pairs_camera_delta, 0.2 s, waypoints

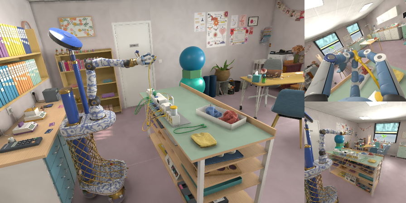R 11 -370 1384, 93 -13 -33, 5 97 -24, 14, tips 0 -12 144, 14 8 146, -14 7 146. Base. Camera 1660, -8 -93 -36

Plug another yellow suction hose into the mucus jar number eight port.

position x=+3 y=+58 z=+8 rotation rx=+0.7 ry=-4.1 rz=+8.3 grip=-14 thumb thumb_x=+0 thumb_y=+0 thumb_z=+0 index index_x=-9 index_y=-2 index_z=-4 middle middle_x=+9 middle_y=-1 middle_z=-4 | base forward=+0 left=+0 turn_left=+0.0
